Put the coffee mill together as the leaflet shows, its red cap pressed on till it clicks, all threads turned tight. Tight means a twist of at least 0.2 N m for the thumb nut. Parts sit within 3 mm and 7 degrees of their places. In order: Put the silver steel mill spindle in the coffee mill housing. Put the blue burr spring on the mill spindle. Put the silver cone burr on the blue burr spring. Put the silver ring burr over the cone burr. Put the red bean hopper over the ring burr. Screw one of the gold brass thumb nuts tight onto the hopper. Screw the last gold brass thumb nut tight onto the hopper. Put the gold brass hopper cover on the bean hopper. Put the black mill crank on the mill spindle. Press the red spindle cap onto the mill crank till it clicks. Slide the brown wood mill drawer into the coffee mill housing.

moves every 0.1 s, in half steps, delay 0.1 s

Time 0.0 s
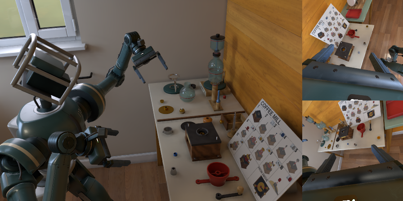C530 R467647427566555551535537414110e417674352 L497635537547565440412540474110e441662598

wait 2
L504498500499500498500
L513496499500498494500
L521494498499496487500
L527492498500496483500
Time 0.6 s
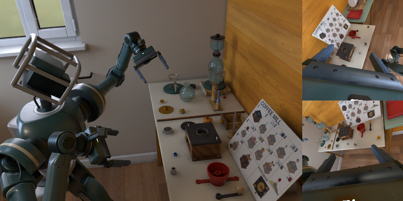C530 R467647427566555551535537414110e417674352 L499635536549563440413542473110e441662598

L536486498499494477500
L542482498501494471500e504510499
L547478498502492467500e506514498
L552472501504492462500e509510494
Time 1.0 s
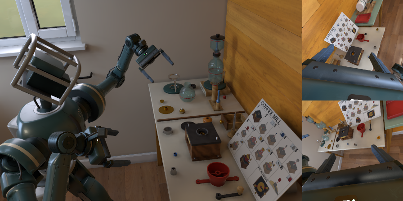C530 R467647427566555551535537414110e417674352 L507632536562553442424557470110e441664598

L554464500506492457500e509510494
L552456501508492449500e507512495
L549452500510492444500e505516496
L544442497515492440500e510514494
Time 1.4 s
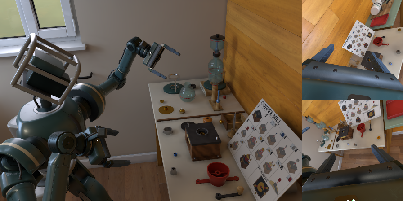C530 R467647427566555551535537414110e417674352 L520622536582527450454584471110e443667597

L536434492519492434500e510514494
L525428488522492431500e512516493
L514428481527492427500e515516490
L501426476532492425500e515516490
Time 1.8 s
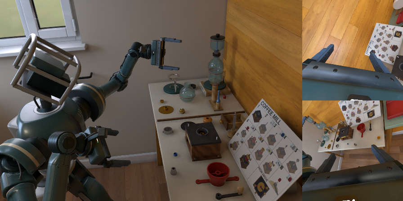C530 R467647427566555551535537414110e417674352 L525609534589496455496598482110e445669596

L491432467538490424500e514514492
L481438458542488423500e516510491
L472448451547488423500e516510491
L467460444551484423500e518508491
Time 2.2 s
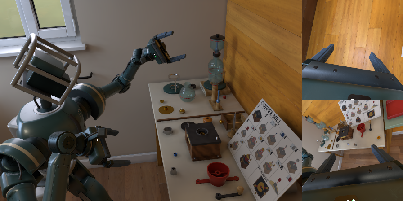C530 R467647427566555551535537414110e417674352 L523595526579460455550586512110e448671594

L462472438553482423500e518508491
L457484431555482422500
L453496426555480422500
L449510421555482422500
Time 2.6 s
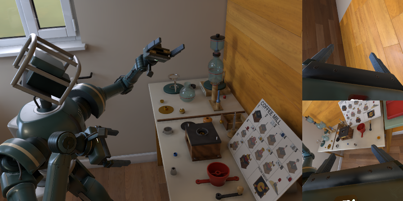C530 R467647427566555551535537414110e417674352 L514590512556440443582533546110e452672592

L443522417556484419500
L440536416558486419500
L440552414558490419500e518496491
L442568415559492420500e522500485
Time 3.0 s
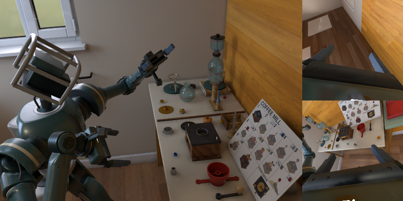C530 R467647427566555551535537414110e417674352 L500597492523445420571453553110e457672589

L451584421559494420500
L460596428559496422500
L470608437560498424500e521492487
L481616447562498428500e522496485
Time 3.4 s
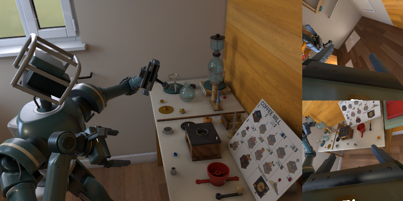C530 R467647427566555551535537414110e417674352 L491614478504472404533410527110e461672587

L496620458560498430500
L508618473560498435500
L521616487559500438500
L530610499559500442500
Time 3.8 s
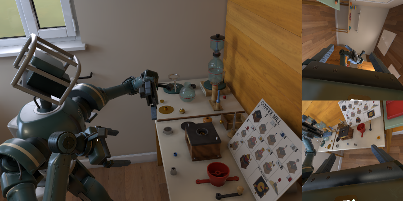C530 R467647427566555551535537414110e417674352 L492643470502521402477405479110e465670583

L538600508556498447500
L543588517553498451500
L545576527553498455500
L548564533550496458500
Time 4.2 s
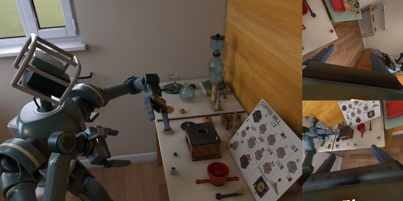C530 R467647427566555551535537414110e417674352 L499660472515551415449431449110e468668582

L548552534546496464500
L545542536543496468500
L542534535538496472500e509486494
L538526534533496476500
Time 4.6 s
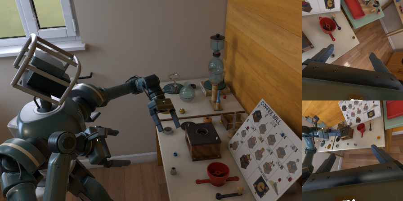C530 R467647427566555551535537414110e417674352 L511672481535571439436470429110e471666579

L532518532530496479500
L526512528526496483500
L522508523520496485500
L516506519515496490500
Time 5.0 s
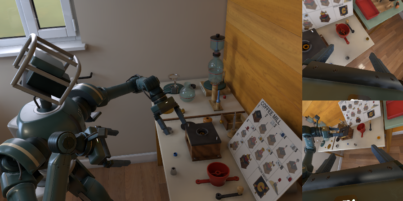C530 R467647427566555551535537414110e417674352 L516675486545576453435491424110e472665578

L512504513510498494500
L507502506506500498500
L503500501502500499500
hold
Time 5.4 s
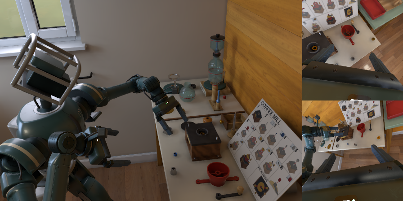C530 R467647427566555551535537414110e417674352 L518676489549577458436499423110e473664578

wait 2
B500501500
B501504502
B503509503
B505514505
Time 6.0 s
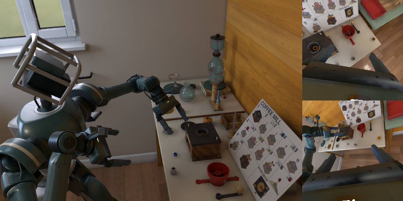C530 R468647429566555551536537414110e419674353 L519675491549576458436499423110e473664579

B506518506
B507522508
B508526509
B509529510
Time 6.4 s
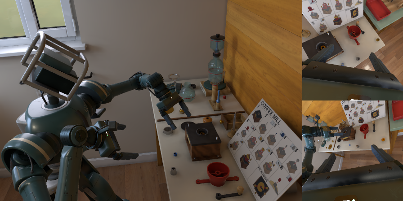C530 R474647436565555553537537415110e425674359 L524675499550576459438499422110e476664586

B510531511
B511534512
B511536513
B512537513
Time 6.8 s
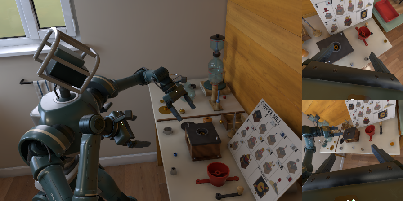C530 R484647451563555555540537416110e437674372 L532675516551576461440499420110e481664600

B512538514
L500500500 B512539514
B512538514
B512537513
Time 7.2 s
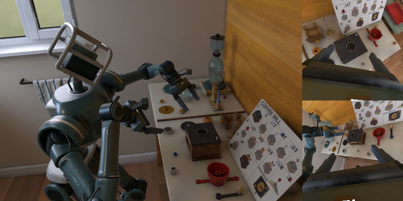C530 R495647469561555557543537418110e451674388 L540675536553576463444499417110e486664618

B511536513
B511534512
B510532511
B509529510
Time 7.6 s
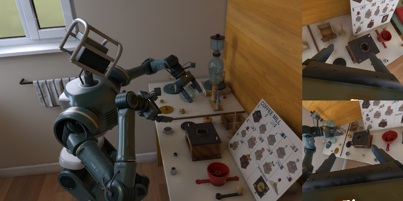C530 R506647488558555560547537420110e467674407 L548675556554576465447499415110e491664638

B508526509
B507522508
B506518507
B505514505
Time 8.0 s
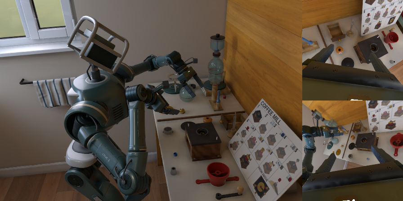C530 R512647498557555561549537421110e473674415 L552675568555576466449499414110e492664647

B503510503
hold
hold
hold
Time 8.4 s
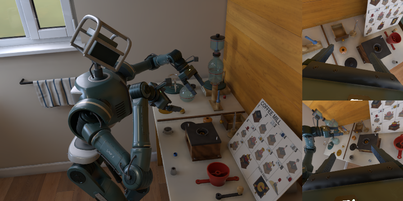C530 R513647502557555561549537421110e477674420 L553675572555576467450499414110e493664652

hold
hold
hold
hold
L519508493500504500460
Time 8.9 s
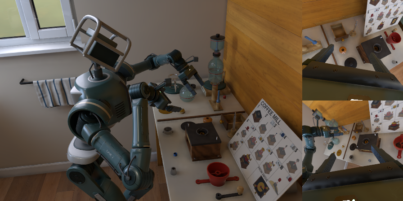C530 R513647502557555561549537421110e477674420 L553675572555576467450499414110e493664652

L538520482500510500460
L556534473500514500460
L566542471500516500460
L572550469499518498460
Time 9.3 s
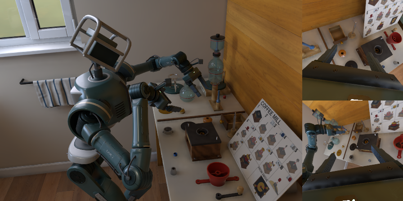C530 R513647502557555561549537421110e477674420 L562680567553577463443499418081e499669646

L572554469499520498461
L570558470501518497500
L567560469501516497500
L563562468499514498500
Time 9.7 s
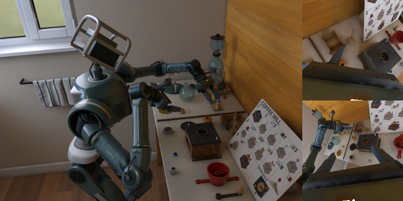C530 R513647502557555561549537421110e477674420 L578692561548576456433500426045e505674638

L555562469500512500500
L543554472
L533542474499502498500
L519524482
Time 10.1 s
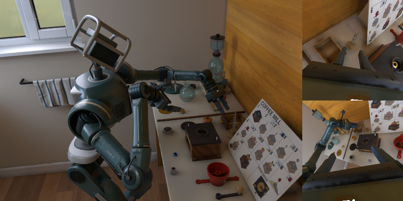C530 R513647502557555561549537421110e477674420 L587703555544576453428499431038e509678631

hold
L502502499
hold
hold
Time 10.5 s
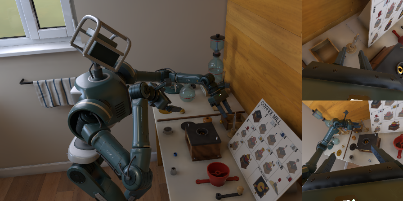C530 R513647502557555561549537421110e477674420 L590706553545576452427500431038e510680628

hold
hold
L510506487
L520514475
L526520468
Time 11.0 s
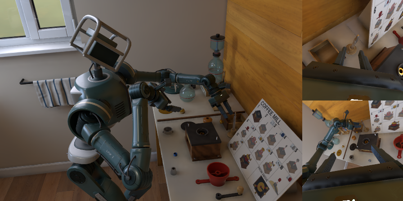C530 R513647502557555561549537421110e477674420 L591707551545576452427500431038e511680627

L527518470
L526516472
L523514476
L514510486
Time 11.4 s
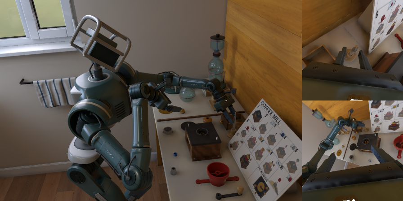C530 R513647502557555561549537421110e477674420 L597711545545576452427499431038e515681619

L506506493
hold
hold
hold
L500500500
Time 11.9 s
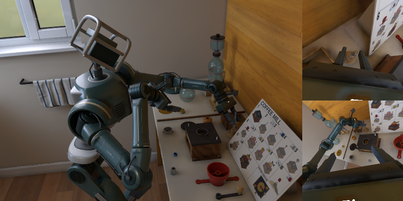C530 R513647502557555561549537421110e477674420 L598712543545576452428500431038e516681616

hold
hold
L500500500500500500462
hold
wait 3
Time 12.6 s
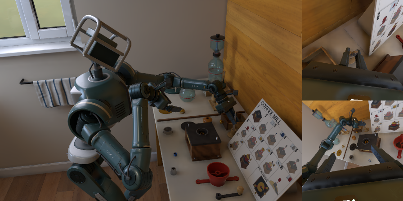C530 R513647502557555561549537421110e477674420 L598712543545576452428500431014e516681616

hold
hold
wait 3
L500478500
L500454500
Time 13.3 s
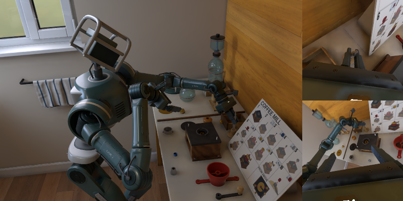C530 R513647502557555561549537421110e477674420 L598712543545576452428500431011e516681616

L500436500
L497432499
L486432493
L472434485
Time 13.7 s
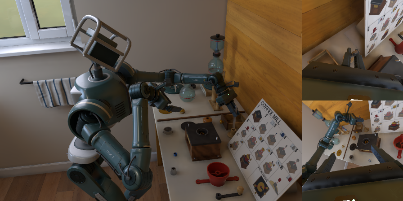C530 R513647502557555561549537421110e477674420 L597697543545576452427500431011e518675617

L452434478
L434436470
L419448464
L412464458
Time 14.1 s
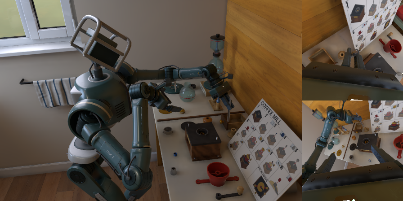C530 R513647502557555561549537421110e477674420 L584684537545576453428500431011e518671619

L407480457
L405492456
L405502456
L410510459
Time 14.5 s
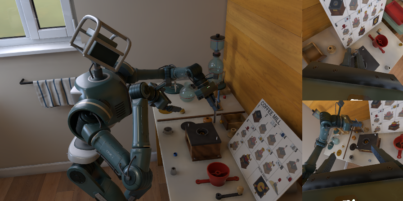C530 R513647502557555561549537421110e477674420 L564682528545576453428500431011e518671619

L429524468
L452534478
L476528488
L491514495
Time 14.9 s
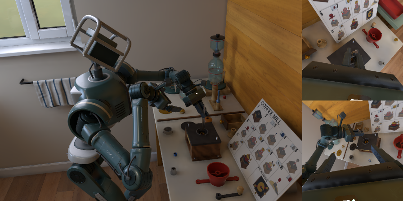C530 R513647502557555561549537421110e477674420 L553688523545576453428500431011e517675617

hold
hold
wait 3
L500502500
L500506500
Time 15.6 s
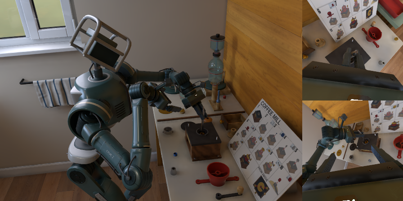C530 R513647502557555561549537421110e477674420 L552688523545576453428500431011e517675617

L500510500
L500512500
L500512500
L501510502
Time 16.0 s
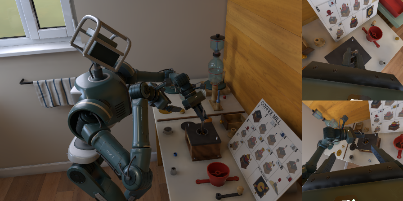C530 R513647502557555561549537421110e477674420 L552690522545576453428500431011e517676618

L500510500
L500510500
L500510500
L500508500
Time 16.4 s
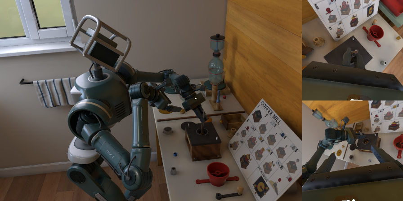C530 R513647502557555561549537421110e477674420 L553693523545576453428500431011e516677618

L500508500
L500510500
L500510500
L500510500
